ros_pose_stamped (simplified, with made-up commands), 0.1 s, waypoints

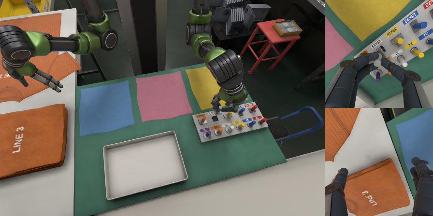R 258 -498 148, 0 0 -100, 34 94 0, 126, tips 0 -75 146, 12 74 147, -12 74 147. L 515 207 115, -6 0 -100, 68 74 -4, 2, tips 0 11 144, 12 -9 146, -12 -7 146. Base. Camera 758 -100 707, -45 11 -89, 23 97 0
right_pose: {position: {x: 0.2579, y: -0.4980, z: 0.1482}, orientation: {x: 0.175, y: 0.985, z: 0.000, w: 0.002}}
right_gripper: {position: 0.1261}
right_thumb: {thumb_x: 0.0000, thumb_y: -0.0749, thumb_z: 0.1456}
right_index: {index_x: 0.0115, index_y: 0.0736, index_z: 0.1467}
right_middle: {middle_x: -0.0115, middle_y: 0.0736, middle_z: 0.1467}
left_pose: {position: {x: 0.5155, y: 0.2069, z: 0.1152}, orientation: {x: -0.363, y: -0.931, z: 0.009, w: 0.028}}
left_gripper: {position: 0.0020}
left_thumb: {thumb_x: 0.0000, thumb_y: 0.0114, thumb_z: 0.1443}
left_index: {index_x: 0.0115, index_y: -0.0087, index_z: 0.1462}
left_middle: {middle_x: -0.0115, middle_y: -0.0066, middle_z: 0.1460}
base: {forward: 0.0000, left: 0.0000, turn_left: 0.000}

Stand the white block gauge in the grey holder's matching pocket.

right_pose: {position: {x: 0.2576, y: -0.4986, z: 0.1480}, orientation: {x: 0.176, y: 0.984, z: 0.000, w: 0.002}}
left_pose: {position: {x: 0.5233, y: 0.2113, z: 0.0809}, orientation: {x: -0.361, y: -0.932, z: 0.008, w: 0.027}}
left_gripper: {position: 0.0000}
left_thumb: {thumb_x: 0.0000, thumb_y: -0.0005, thumb_z: 0.1393}
left_index: {index_x: 0.0115, index_y: 0.0027, index_z: 0.1411}
left_middle: {middle_x: -0.0115, middle_y: 0.0032, middle_z: 0.1417}
base: {forward: -0.0004, left: 0.0001, turn_left: 0.000}
